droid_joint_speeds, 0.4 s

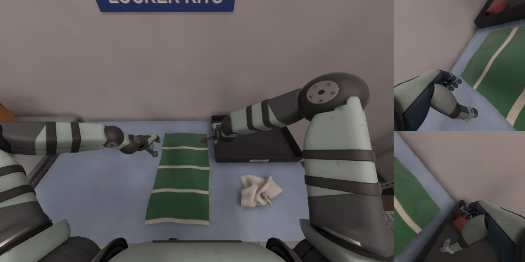R joints 125 8 34 109 35 24 2, 551 -91 926, 12 1 -99, 99 3 12, 72, tips 13 -3 105, 18 82 105, 3 82 105, -10 82 102. L joints 124 45 35 122 31 26 -38, 494 209 906, 3 -1 -100, -98 18 -3, 62, tips 12 -2 104, 18 -76 105, 3 -76 106, -11 -76 102. Torso joints 738. Base. Head 0 50. Camera 132 1 1467, 64 0 -77, 0 -100 0

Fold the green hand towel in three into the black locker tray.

[-0.28, -0.43, 0.22, 0.07, 0.47, 0.10, 0.72, 0.10, 0.000, 0.000, 0.000, 0.000, 0.000, 0.000, 0.000, 0.000, 0.000, 0.000, 0.000, 0.000, -0.34, -0.45, 0.12, -0.11, 0.17, 0.32, 0.63, 0.23, 0.000, 0.000, 0.000, 0.000, 0.000, 0.000, 0.000, 0.000, 0.000, 0.000, 0.000, 0.000, 0.001, 0.000, 0.000, 0.000, 0.00, 0.00]
